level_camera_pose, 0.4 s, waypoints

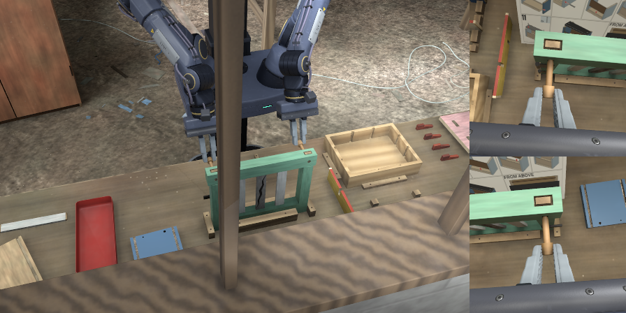R -64 918 886, 11 89 -43, -97 -1 -26, 14. L 197 917 956, 11 89 -44, -97 -1 -26, 14. Base. Camera 1143, 1 72 70, 100 -1 0
R484729472511589457403499474014 L549729489511589456403499474014 B500500500

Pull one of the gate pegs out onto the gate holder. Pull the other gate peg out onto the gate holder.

R482739480511591459403500475000 L547739497511591459403500474000
